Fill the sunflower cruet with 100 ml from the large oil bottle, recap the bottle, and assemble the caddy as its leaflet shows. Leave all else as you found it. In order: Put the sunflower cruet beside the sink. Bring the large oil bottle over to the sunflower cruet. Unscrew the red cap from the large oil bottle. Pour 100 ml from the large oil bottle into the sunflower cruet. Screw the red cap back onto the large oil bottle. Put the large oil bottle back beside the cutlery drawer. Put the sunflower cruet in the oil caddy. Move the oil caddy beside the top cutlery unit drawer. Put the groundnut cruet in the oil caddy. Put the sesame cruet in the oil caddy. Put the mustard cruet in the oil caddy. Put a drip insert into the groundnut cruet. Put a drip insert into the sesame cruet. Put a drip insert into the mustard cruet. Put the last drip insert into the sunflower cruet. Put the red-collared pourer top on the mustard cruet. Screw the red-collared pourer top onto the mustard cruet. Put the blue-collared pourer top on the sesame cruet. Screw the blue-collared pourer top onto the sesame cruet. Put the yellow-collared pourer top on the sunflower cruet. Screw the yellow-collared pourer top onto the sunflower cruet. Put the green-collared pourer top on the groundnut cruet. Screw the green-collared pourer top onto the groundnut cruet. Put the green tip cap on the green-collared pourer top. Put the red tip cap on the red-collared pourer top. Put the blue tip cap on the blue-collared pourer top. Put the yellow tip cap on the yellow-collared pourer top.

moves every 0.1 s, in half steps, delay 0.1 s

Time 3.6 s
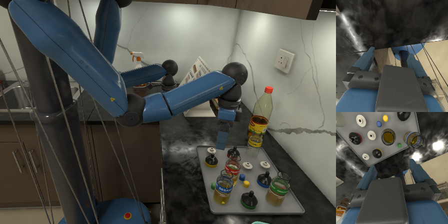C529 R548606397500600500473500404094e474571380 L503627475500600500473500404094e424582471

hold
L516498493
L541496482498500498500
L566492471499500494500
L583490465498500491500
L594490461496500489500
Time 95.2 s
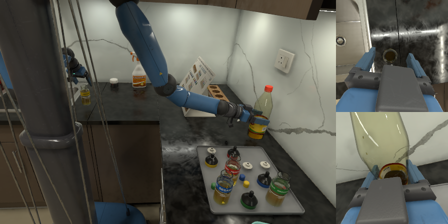C529 R625626472598520498498500400077e498579452 L376620549510586549598500480090e354587444

R500506500
hold
hold
hold
hold
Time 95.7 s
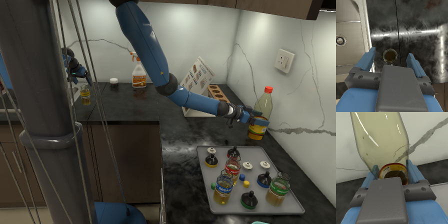C529 R625627472598520498498500400077e500578452 L375621549510586549598500480090e354587444

hold
hold
hold
hold
hold
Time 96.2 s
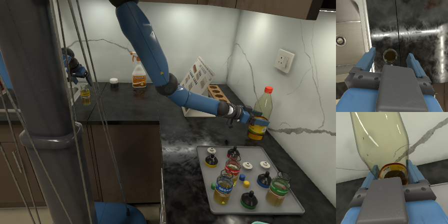C529 R625627472598520498498500400077e499578452 L375621549510586549598500480090e354587444

hold
hold
hold
hold
hold
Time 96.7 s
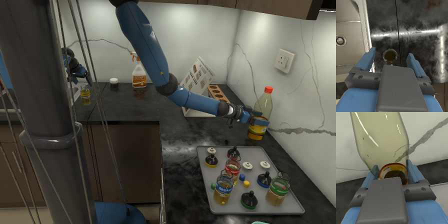C529 R625627472598520498498500400077e499578452 L375621549510586549598500480090e354587444

hold
L501520498
L501542498
L500550500
L500548500
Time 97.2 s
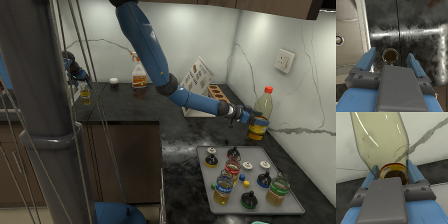C529 R625627472598520498498500400077e499578452 L376627549510586549598500481090e354587443

L500540500
L500532500
L500526500
L498520499
L498510499
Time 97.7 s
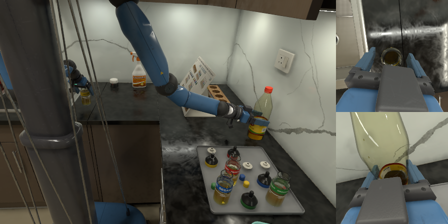C529 R625627472598520498498500400077e499578452 L376637549510586549598500480090e354587442

L500502500498500499500
hold
L500500500500500500460
L500500500500500500460
L500500500500500500460
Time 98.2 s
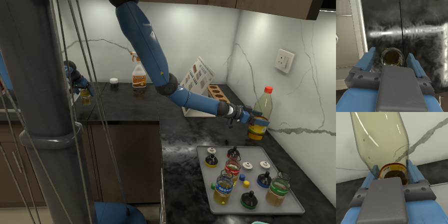C529 R625627472598520498498500400077e499578452 L375638549510587549598500480081e354587442

L500498500500500500467
hold
hold
hold
L500500500500500500492
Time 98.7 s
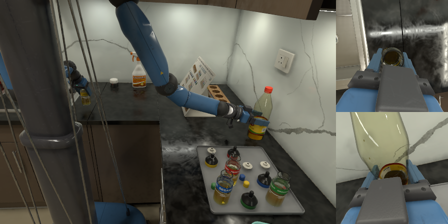C529 R625627472598520498498500400077e499578452 L375637549510587549598500480054e354587442

hold
L502500501500500500504
hold
hold
hold
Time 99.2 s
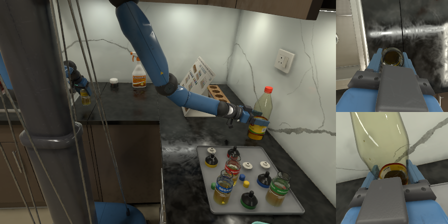C529 R625627472598520498498500400077e499578452 L375637549510587549598500481053e354587442

hold
hold
hold
hold
hold
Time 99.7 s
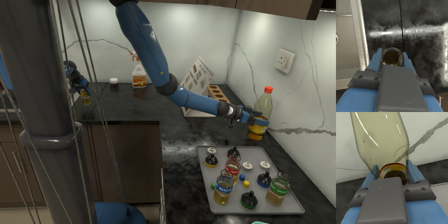C529 R625627472598520498498500400077e499578452 L375637549510587549598500481053e354587442

hold
R500502500500500500517
hold
hold
hold
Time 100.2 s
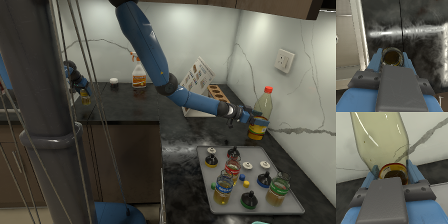C529 R625627472598520498498500400080e500578452 L375637549510587549598500480053e354587442

R500498500
hold
R484496501 L499486502
R457494501 L498458504
R428494500 L488446514500498500500
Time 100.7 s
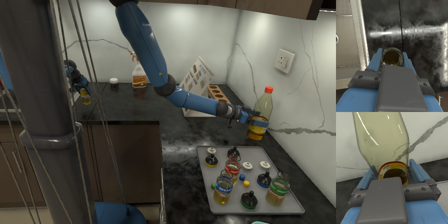C529 R622627472598520498498500400094e498579452 L376635549510587549598500480053e354587442

R409490499 L470458532500494500500
R416482502506498501500 L461474543500492500500
R443468503515496505500 L464488540500492500500
R464460504521494506500 L471494535500492500500
R474458507526492506500 L474494529500492500500
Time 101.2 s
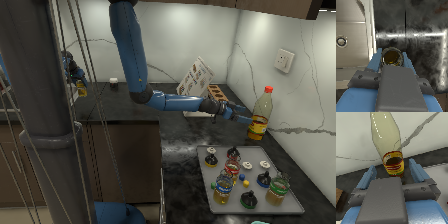C529 R601621473597524503501510401094e472586444 L367627560507587549599499487053e355586452

R487460518529492510500 L477494529502492501500
R497462528529494513500 L477496524501492503500
R502464532529492513500 L477496524500494500500
R502464537531492514500 L478496527500494500500
R500460554543492522500 L471496535500492500500
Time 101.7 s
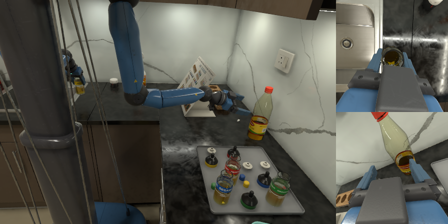C529 R600611479594531516505535407094e469587443 L361627566504587549600500493053e355586457

R501456574556490531500 L463496542500490500500
R499452587563488539500 L458494548500488500500
R498452593568490548500 L456492552502486501500
R498452593566492556500 L454492551502488501500
R497450590563492561500 L458494548500490500500
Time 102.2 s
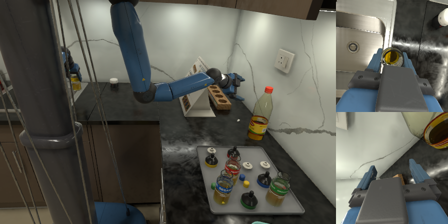C529 R599598501578544545490580440094e478585446 L350626579498587550600500504053e354583469

R493450589559494565500 L463494542
R494452587553496569500 L470494532502496501500
R494452587547498575500 L481496520
R493448589541500579500 L494496508
R493446589536500581500
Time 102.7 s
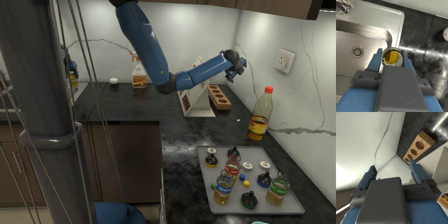C529 R598584526543553573437575482094e499578455 L342625589496587550600500509053e351579480

R495446589529500580500
R495448589521500573500
R494454587515500568500
R495478572510500556500
R496510552506500541500
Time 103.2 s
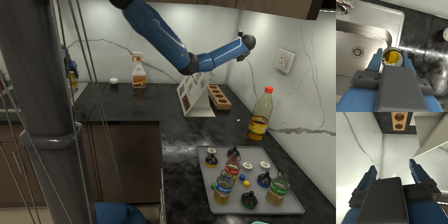C529 R596571551505552585402519494094e521560467 L342625589496587550600500509053e351579480

R497526528503500526500
R500526509500500513500
R500522500499500506500
R499514497
R499508497500500500500
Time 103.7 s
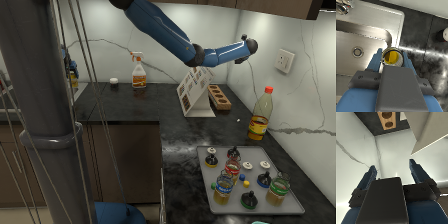C529 R596577556495550586400500494094e527552471 L342625589496587550600500509053e351579480

R500504500
hold
hold
hold
hold
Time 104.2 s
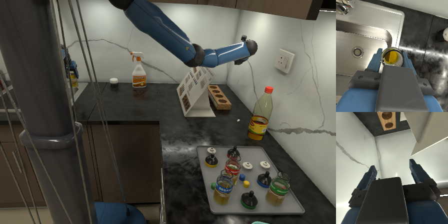C529 R596578557495550586400500494094e527552471 L342625589496587550600500509053e351579480

hold
R501500498
L499496497
hold
hold
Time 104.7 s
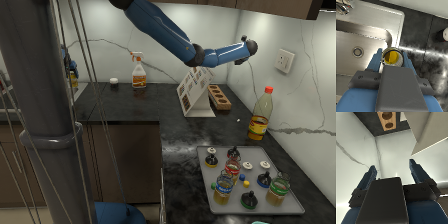C529 R596578557495550586400501494094e527552471 L342625589496587550600500508053e351579480

hold
hold
R499502497
R501508498e500508500 Le499508502
R500512500e500514500
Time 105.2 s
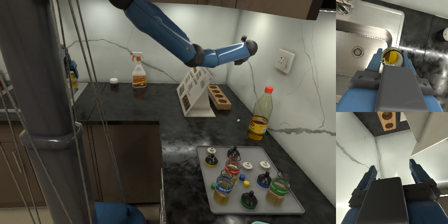C529 R596579556495551586400501494094e527553471 L342625588496587550600500509053e351580480

R500514500e500516500 Le499516502
R500516500e500518500 Le501518503
R501520498e500522500 L500496500e500520504
R501524498e500526500 Le500524504
R498526499e500528500 Le500526504
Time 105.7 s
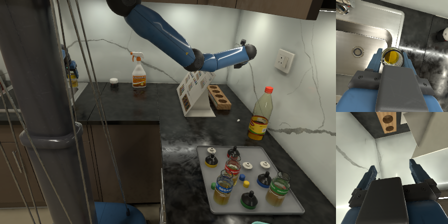C529 R596584556495551586400501494094e527557471 L342625588496587550600500509053e351584480

R498530499e500532500 Le499528506
R500532500e500534500 Le499530506
R501534498e500536500 Le500534509
R501536498e500538500 Le499534511
R501540498e500540500 Le499534511
